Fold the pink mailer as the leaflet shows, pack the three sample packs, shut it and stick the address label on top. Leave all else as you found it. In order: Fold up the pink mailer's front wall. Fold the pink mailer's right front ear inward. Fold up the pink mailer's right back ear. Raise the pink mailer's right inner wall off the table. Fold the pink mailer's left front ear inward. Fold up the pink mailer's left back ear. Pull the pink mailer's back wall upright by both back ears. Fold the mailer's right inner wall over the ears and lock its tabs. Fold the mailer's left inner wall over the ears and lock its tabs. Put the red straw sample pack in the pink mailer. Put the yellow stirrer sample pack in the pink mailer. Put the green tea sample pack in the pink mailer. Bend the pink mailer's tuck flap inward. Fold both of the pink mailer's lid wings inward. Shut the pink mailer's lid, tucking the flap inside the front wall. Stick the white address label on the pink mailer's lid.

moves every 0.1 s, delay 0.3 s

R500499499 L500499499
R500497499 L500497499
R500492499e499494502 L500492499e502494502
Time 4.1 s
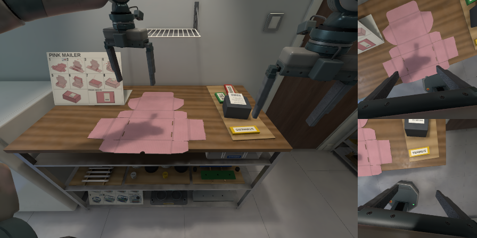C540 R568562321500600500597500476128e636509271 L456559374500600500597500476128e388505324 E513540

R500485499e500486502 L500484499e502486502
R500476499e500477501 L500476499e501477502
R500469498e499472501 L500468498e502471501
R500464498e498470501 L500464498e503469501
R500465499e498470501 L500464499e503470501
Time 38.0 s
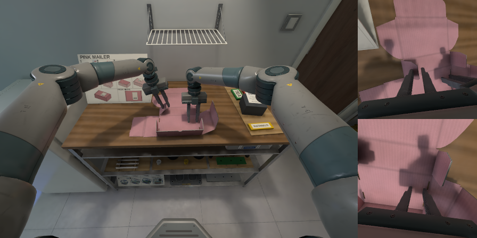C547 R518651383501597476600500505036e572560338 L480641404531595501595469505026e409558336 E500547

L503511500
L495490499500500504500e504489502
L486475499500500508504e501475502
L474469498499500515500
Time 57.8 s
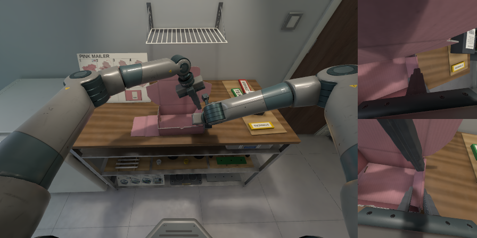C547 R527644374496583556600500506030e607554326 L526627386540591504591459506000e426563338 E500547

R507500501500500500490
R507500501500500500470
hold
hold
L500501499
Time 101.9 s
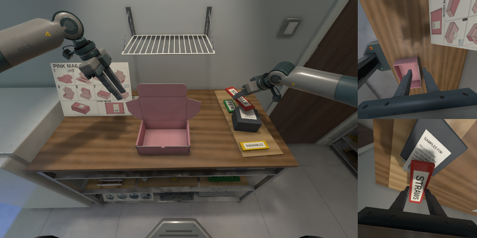C547 R583623405482582554406501466053e643555296 L436592369531595500501500600036e359542305 E500547

R455500418499471500500
R454500418499471500500e509501484
R451500422499471500500e504499493
R443500428499471500500
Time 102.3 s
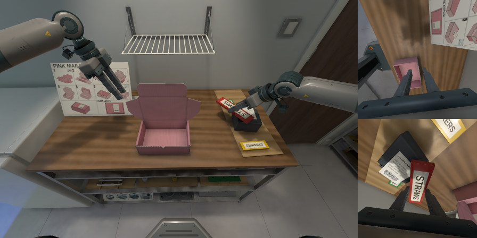C547 R567622378465583544422501437053e649554287 L436592369531595500501500600036e360542306 E500547

R435500441499471501500
R425500456499471500500
R419500472499471500500e460502559
R415500485499471500500e447501569
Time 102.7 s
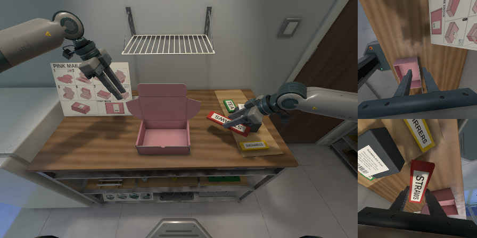C547 R553623355454583532445501417053e651554283 L436592369531595500501500600036e359542306 E500547

R413499494499472501500e440500570
R413499498500473501500
R413498500500478501500
R414498502
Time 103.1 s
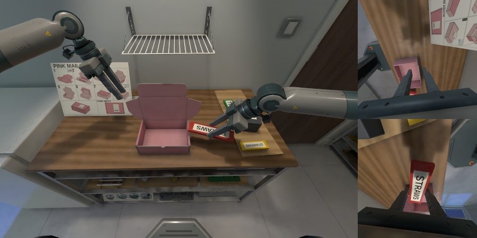C547 R532623344448583518469501405053e641555298 L436592369531595500501500600036e360542306 E500547

R416502503e427504549
R420508503e428505542
R435510502e441506531
R458509501e460507519
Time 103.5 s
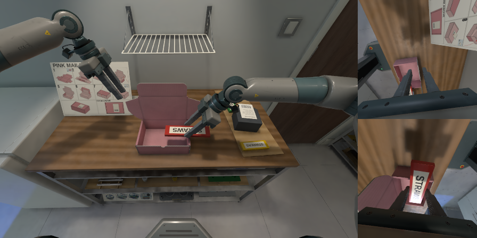C547 R503622344444583501498500400053e621555318 L436592369531595500501500600036e360542306 E500547

Re482507508
hold
hold
hold
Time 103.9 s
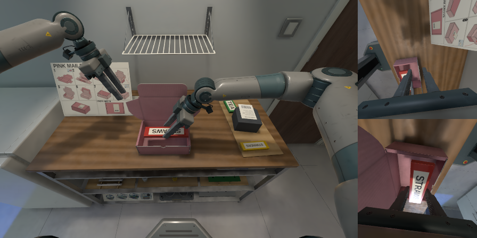C547 R481626345445583500500500400053e601557329 L436593368531595500501500600036e360542305 E500547

hold
R500516499
R501533499
R501549499
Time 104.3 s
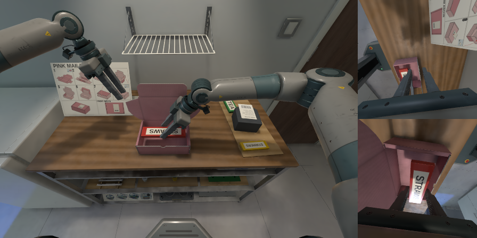C547 R479626345444583500499500400053e600558330 L436592369531595500501500600036e360542306 E500547

R501553499e495533498 L501499499
R501546498
R501535499
R501522499
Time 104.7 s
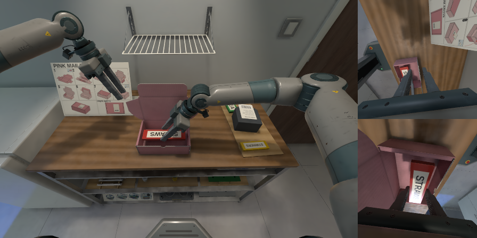C547 R479634346444583500499500400053e599563330 L436592369531595500501500600036e360542306 E500547

R501513499501500500515
hold
hold
R501500499500500500500
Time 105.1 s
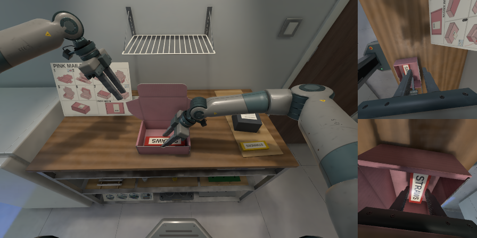C547 R479647345444583500499500400053e598570329 L436592369531595500501500600036e360542305 E500547

hold
hold
hold
R500473499
R503447499500500499500
